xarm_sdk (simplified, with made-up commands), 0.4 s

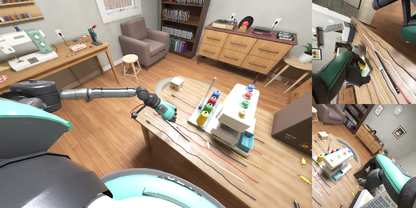R 316 -400 547, 14 0 -99, 99 0 14, 18, tips 15 24 124, 15 70 125, 7 43 74, -10 40 66, -21 39 59. L 409 69 154, 46 -20 -86, 41 91 0, 25, tips 15 -19 124, 15 -75 126, 6 -43 74, -10 -40 66, -21 -40 59. Base. Head 20 48. Camera 94 27 645, 59 23 -77, 34 -94 -2
right.set_servo_cartesian([316.4, -399.6, 547.0, 172.0, 0.2, 89.7])
right.set_gripper_position(159)
right.move_thumb(15.1, 23.5, 124.2)
right.move_index(15.4, 69.9, 125.2)
right.move_middle(6.6, 43.0, 74.1)
right.move_ring(-9.9, 39.9, 66.0)
right.move_little(-21.3, 38.9, 59.3)
left.set_servo_cartesian([409.3, 68.5, 154.3, -179.9, 30.1, 156.2])
left.set_gripper_position(218)
left.move_thumb(14.9, -19.3, 124.4)
left.move_index(15.0, -74.6, 125.7)
left.move_middle(6.1, -43.3, 74.4)
left.move_ring(-10.1, -40.0, 66.4)
left.move_little(-21.1, -39.6, 59.2)
base.move(0.0, 0.0, 0.0)
head.move(20.0, 48.0)

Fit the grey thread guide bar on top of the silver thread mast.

right.set_servo_cartesian([315.5, -400.0, 547.1, 172.0, 0.2, 89.7])
right.set_gripper_position(162)
right.move_index(15.3, 69.2, 125.1)
right.move_middle(6.6, 43.0, 74.2)
right.move_ring(-10.0, 40.4, 65.6)
right.move_little(-21.1, 39.5, 58.4)
left.set_servo_cartesian([408.6, 68.3, 154.7, -180.0, 30.2, 156.1])
left.set_gripper_position(219)
left.move_thumb(15.2, -18.8, 124.0)
left.move_index(14.7, -74.7, 125.7)
left.move_middle(6.0, -43.3, 74.5)
left.move_ring(-10.1, -40.1, 66.6)
left.move_little(-20.8, -39.6, 59.2)
base.move(35.2, -14.3, -3.5)
